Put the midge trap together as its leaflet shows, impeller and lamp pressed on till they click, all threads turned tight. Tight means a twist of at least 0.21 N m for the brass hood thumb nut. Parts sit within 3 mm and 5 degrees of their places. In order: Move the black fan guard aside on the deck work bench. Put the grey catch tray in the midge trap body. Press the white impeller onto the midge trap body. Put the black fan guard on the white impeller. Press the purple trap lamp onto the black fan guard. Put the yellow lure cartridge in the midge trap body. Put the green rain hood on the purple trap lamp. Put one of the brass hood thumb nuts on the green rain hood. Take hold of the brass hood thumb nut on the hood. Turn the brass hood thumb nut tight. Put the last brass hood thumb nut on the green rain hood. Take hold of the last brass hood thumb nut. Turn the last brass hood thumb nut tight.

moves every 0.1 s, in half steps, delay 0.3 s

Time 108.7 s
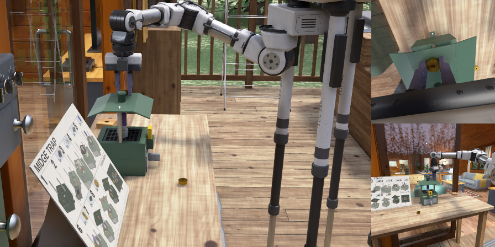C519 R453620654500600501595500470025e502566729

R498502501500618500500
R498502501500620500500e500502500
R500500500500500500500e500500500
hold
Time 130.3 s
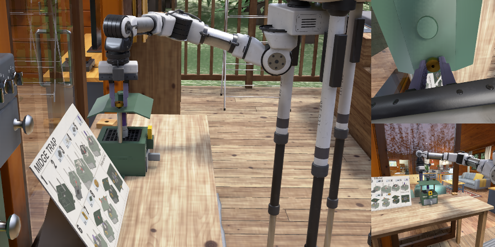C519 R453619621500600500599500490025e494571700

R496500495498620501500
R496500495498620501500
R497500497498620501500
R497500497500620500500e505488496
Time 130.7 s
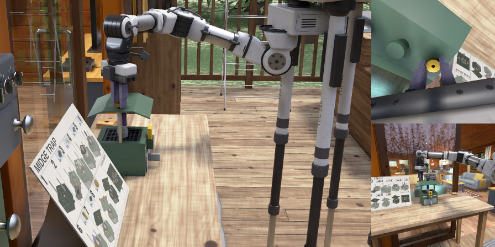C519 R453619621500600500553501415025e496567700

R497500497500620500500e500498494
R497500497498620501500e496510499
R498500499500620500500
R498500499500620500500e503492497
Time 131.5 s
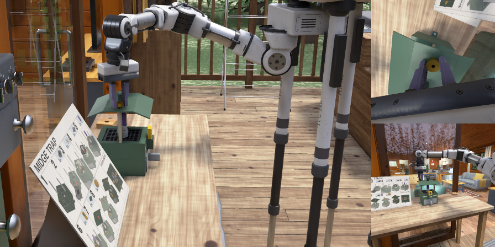C519 R453619620500600501406501466025e497563699

hold
R499500498500496500512
R500500500500486500500
R500500500500446500500
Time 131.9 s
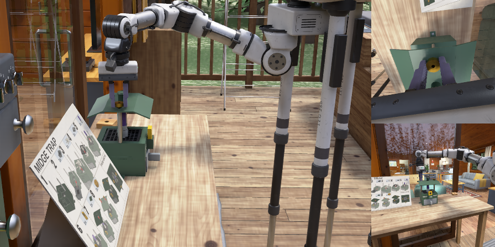C519 R453619620501600501401501487025e497563699

R498500501500404500500
R498500499500384500500
R500500500501380502500
R500500500501380502500
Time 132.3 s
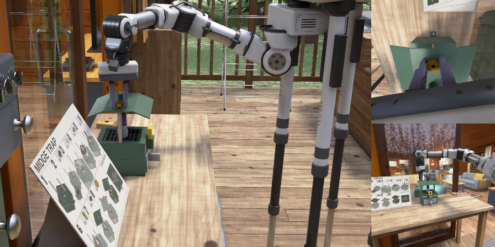C519 R453619620500600501408501460031e496565699

R500500500500382500500
R500502500500382500500
R500500500500380500500
R499500502500380500500
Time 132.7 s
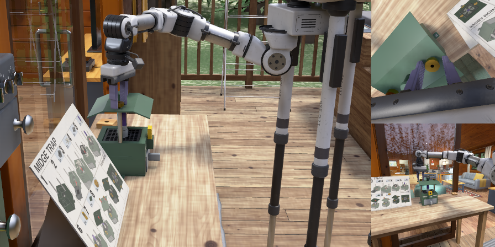C519 R453619620499600501485501401037e495568700

R500500500500382500500
R500500500500382500500
R500500500500380500500
R500500500500380500500
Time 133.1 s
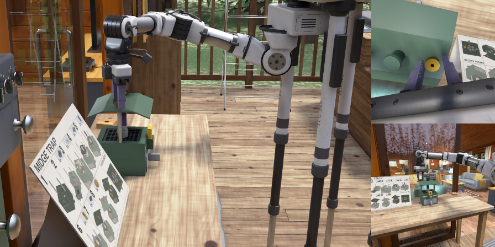C519 R453619620500600500568500427037e494572700

R500500500500382500500
R500502500500382500500
R500500500500380500500
R500500500500380500500
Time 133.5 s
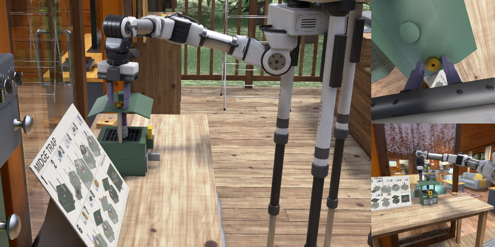C519 R453619620500600500600500497037e493575700

R500500500500382500500
R500500500500382500500
R500500500500380500500
R500500500500380500500
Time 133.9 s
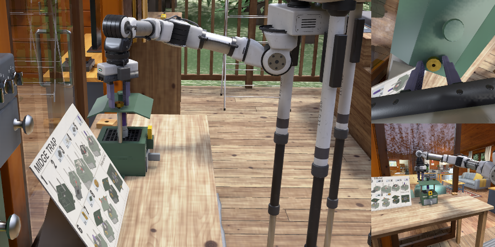C519 R453619620501600500565500576037e492577700

R500500500500390500463
R500500500500434500500
R500500500500488500500
R500500500500548500500
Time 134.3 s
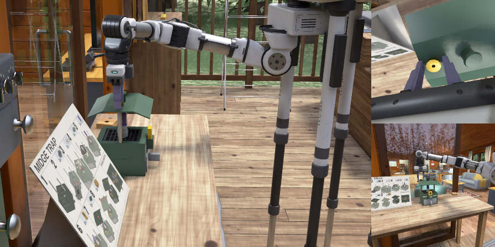C519 R453619620501600500482500598037e492579699

R500500500500594500500
R501500498498616501500
R501500498498620501500
R501500498500618500500
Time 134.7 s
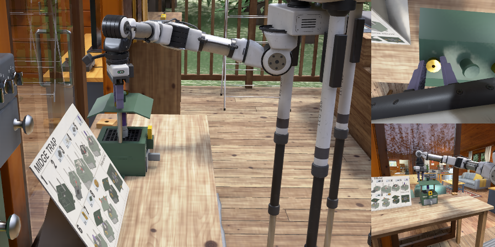C519 R453619620501600500500500600025e492579699

R501500498500618500500
R501500496498620501500e501496502
R499500496498620501500
R499500496498618501500
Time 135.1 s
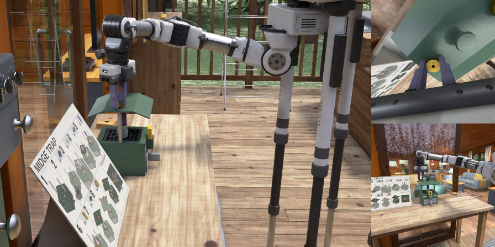C519 R453619621500600500570500571025e493576700

R499500496498618501500
R498500494498620501500
R498500494498620501500
R498500494498620501500
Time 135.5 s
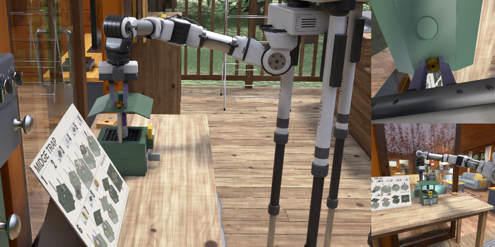C519 R453619621500600500599500489025e493574700

R496502495498620501500
R497502497498618501500
R497502497498618501500
R497502497500620500500
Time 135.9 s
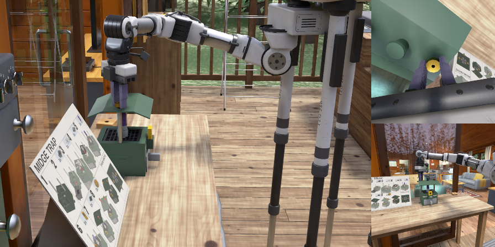C519 R454620621500600500553501415025e494571700

R497502497500620500500
R497502497500620500500
R498502499500620500500
R498502499500620500500
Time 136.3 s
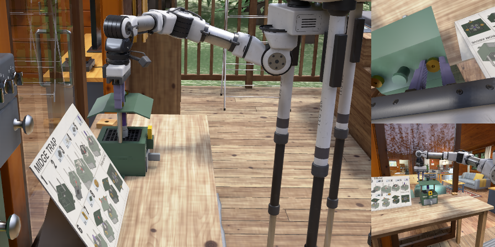C519 R454620620500600501467501406025e495567700

R498502499500610500500
R498502499500568500500e502496499
R499502498500524500500
hold
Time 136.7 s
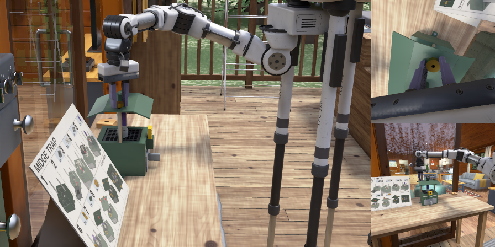C519 R453620620500600501406501466025e497563699

R500502500500500500500
hold
R500502500500500500512
R499502498500498500500
R499500498500486500500
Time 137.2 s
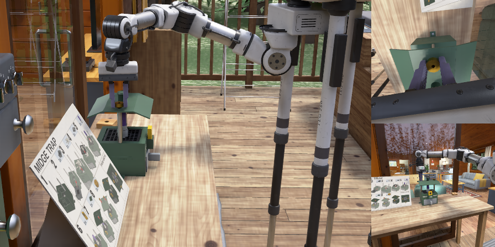C519 R453620620500600501401501486025e497563699

R500500500500446500500
R500500500500404500500
R498502501500384500500
R498500501500382500500
R498500501501382502500
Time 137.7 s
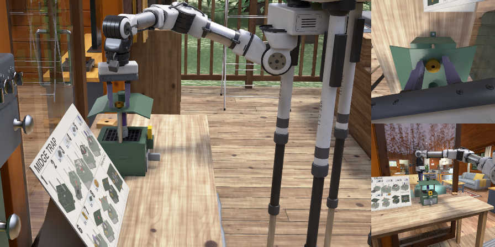C519 R453620620500600501408501460037e496565699

R501500502501380502500
R501500502500380500500
R500500500500382500500
R500500500500382500500
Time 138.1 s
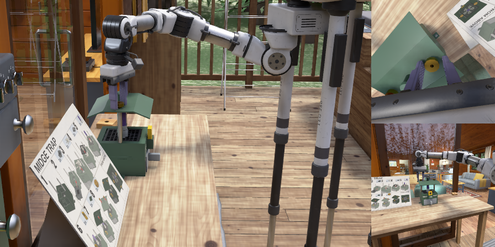C519 R453620620499600501474501403037e495569700

R500500500500380500500
R500500500500380500500
R500500500500382500500
R500500500500382500500
